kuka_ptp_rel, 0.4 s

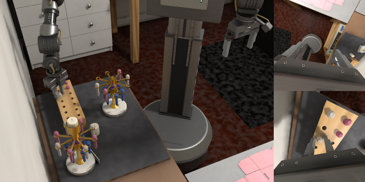R joints 85 56 -123 80 -52 3 44, 487 -517 97, 0 0 -100, -95 31 0, 30. L joints 140 34 -126 128 -62 29 -139, 420 248 443, 0 0 -100, 67 -74 0, 110. Torso joints 816. Base. Camera 1465 125 1116, -72 -19 -67, -25 97 0

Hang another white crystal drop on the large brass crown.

R: PTP_REL {A1 -0.04, A2 -0.01, A3 -0.01, A4 -0.12, A5 0.02, A6 0.09, A7 -0.05}
R: GRIP(8.8)
L: PTP_REL {A1 0.00, A2 -0.05, A3 0.03, A4 -0.01, A5 0.00, A6 0.02, A7 0.04}
